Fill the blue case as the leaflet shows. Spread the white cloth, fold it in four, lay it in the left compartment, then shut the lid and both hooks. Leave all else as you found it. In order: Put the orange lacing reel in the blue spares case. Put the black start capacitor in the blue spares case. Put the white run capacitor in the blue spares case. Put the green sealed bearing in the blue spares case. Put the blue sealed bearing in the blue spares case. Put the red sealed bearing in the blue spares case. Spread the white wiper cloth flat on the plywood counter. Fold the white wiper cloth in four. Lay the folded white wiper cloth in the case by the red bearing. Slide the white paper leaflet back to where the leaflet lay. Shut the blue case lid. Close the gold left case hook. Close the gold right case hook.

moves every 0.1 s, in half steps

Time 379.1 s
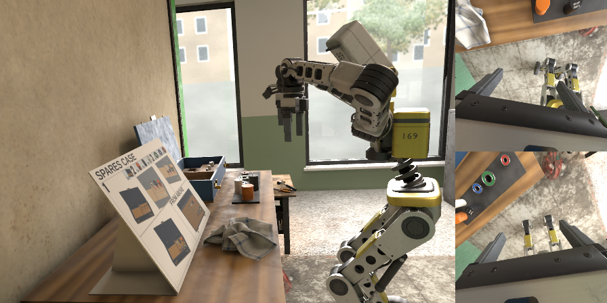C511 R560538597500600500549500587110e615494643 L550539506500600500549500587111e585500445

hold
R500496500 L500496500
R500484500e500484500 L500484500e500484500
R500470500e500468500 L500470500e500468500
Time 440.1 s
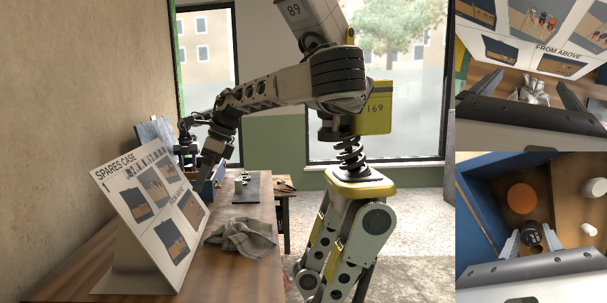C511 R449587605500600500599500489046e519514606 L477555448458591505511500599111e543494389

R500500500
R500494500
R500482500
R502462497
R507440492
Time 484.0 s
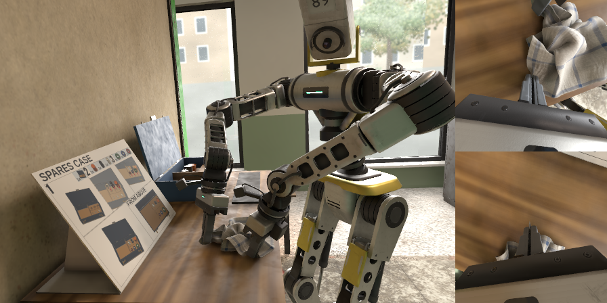C511 R477594448480596483457507590002e490518526 L506596430466590526562500579003e577507384

R499460518493520501500 L497462498494508503500
R501448523491528500500 L491444500493512505500
R499446527488534500500 L488442500492516507500
R495448529488536500500 L484446500491516509500
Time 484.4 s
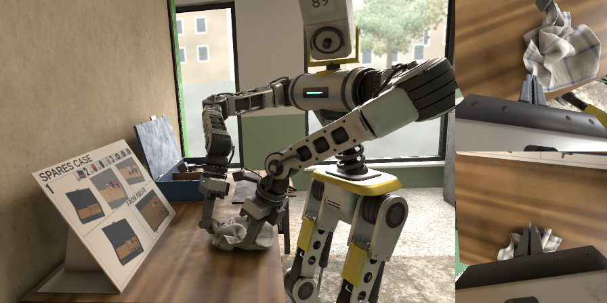C511 R477584453476595481475513596002e486512533 L505586430465590524568507573003e578502383

R492450530487536499500 L478450502491516509500
R492452530487536499500 L477454501489516508500
R492452530488536500500 L477454501489518508500
R492452530488536500500 L477452501491518509500
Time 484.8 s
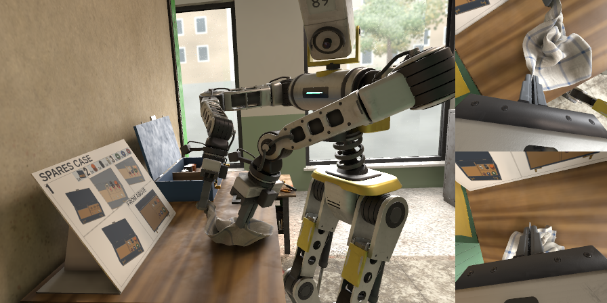C511 R475573459471593478501523597002e484507541 L500576430462590522576516563003e577497384

R492452530487536502500 L478454499492516507500e493476505
R492454530486536501500 L477454501492516507500e489474508
R492452530487536499500 L477454501491516509500
R491454532488536500500 L477454501491516509500
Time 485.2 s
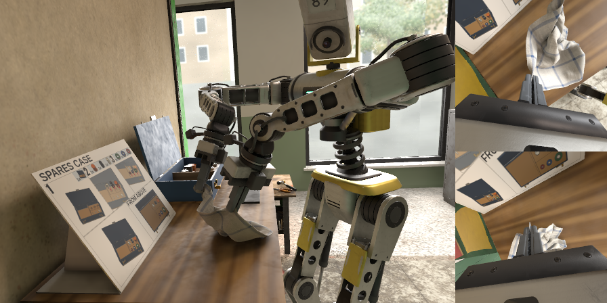C511 R474563466464591478526533591002e482503549 L495566430460589521582525552003e576492385

R491452529488536500500 L475454500491516509500
R490454531488536500500 L471454502491516509500
R485454531487536499500 L463456505489516508500
R480456532486536501500 L454458504489518508500
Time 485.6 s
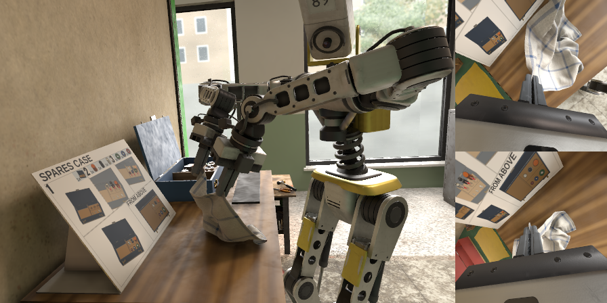C511 R471552473458589480549541577002e482499555 L489556431457588519586533540003e574489387

R477458533487536502500 L445458504491516509500
R475458532488536500500 L442458504491516509500
R473456531488536500500 L442460504491516509500e464484523
R473458531488536500500 L442460506491516509500e463484525
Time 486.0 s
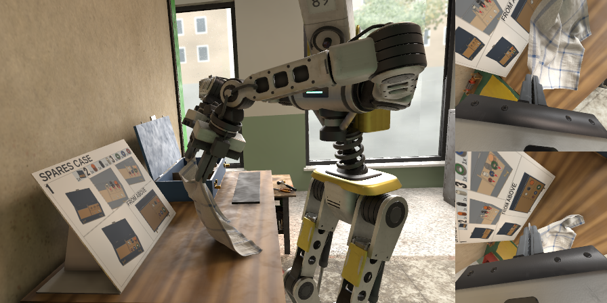C511 R466543479453587484567547557002e483496560 L477547431455587518588540526003e566486391

R475458532486536501500 L440460505491516509500e462490527
R475458532486536501500 L442460504491516509500e462494527
R474458534488536500500 L442460504491516509500e464496528
R475456532488536500500 L442458504491516509500e463496530
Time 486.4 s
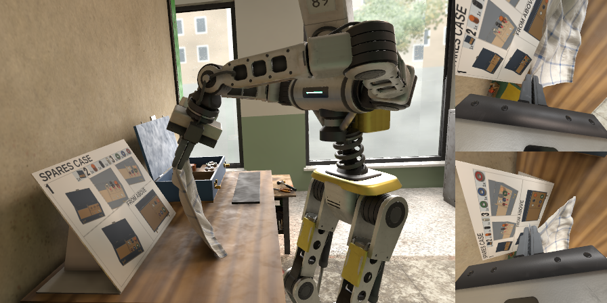C511 R460534486449585488579552532002e483493565 L464538432452586518588547513003e558485397

R474458534487536502500 L442460504491516509500e461496533
R474458534487536502500 L442458506491516509500
R477460533488536500500 L442460504491516509500
R479462529488532500500 L445462504491516509500
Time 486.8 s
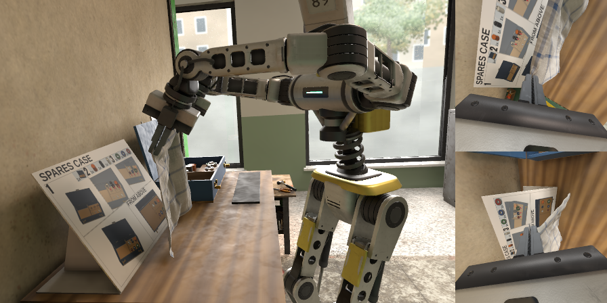C511 R455525494446584495584554505002e484490568 L452529433449584518586552499003e549484404

R483470522490526501500 L458472502492512507500
R488480516493518501500 L472482500493508505500
R493490508 L487490499
R498496503
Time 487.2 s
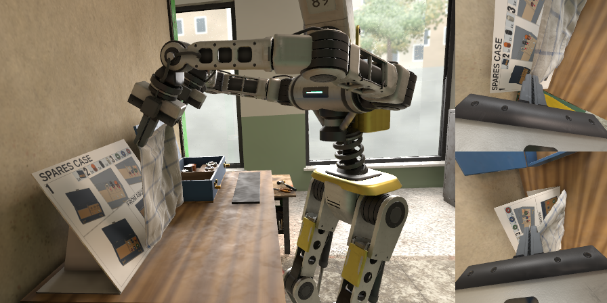C511 R452520497445584497583554491002e485489569 L445525434448583519583554490003e544485410

hold
hold
hold
hold
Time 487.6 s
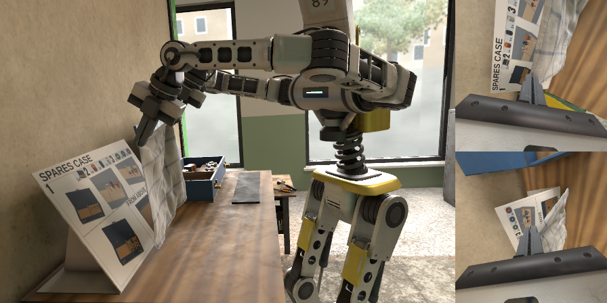C511 R452520497445584497583554491002e485489569 L445524434448583519583554490003e544485410

hold
hold
hold
hold
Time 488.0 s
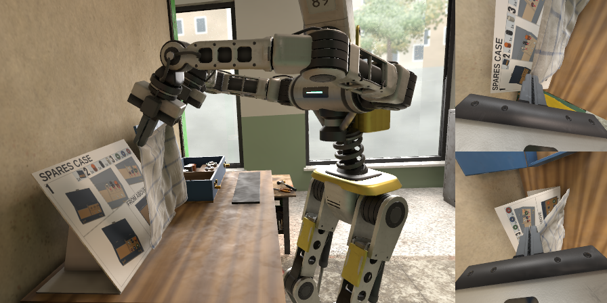C511 R452520497445584497583554491002e485489569 L445524434448583519583555490003e544485410

hold
hold
hold
hold
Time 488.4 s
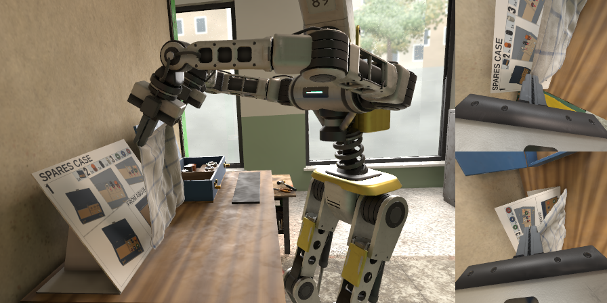C511 R452520497445584497583554491002e485489569 L445524434448583519583555490003e544485410

hold
hold
hold
hold
hold
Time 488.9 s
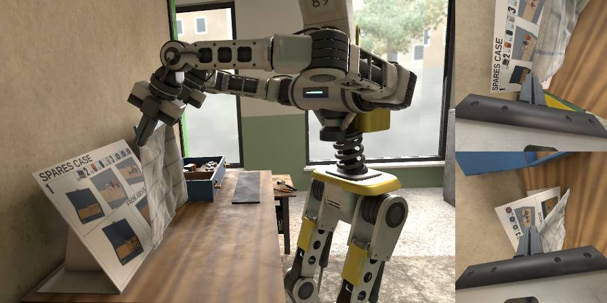C511 R452520497445584497583554491002e485489569 L445524434448583519583555490003e544485410

hold
hold
hold
hold
hold
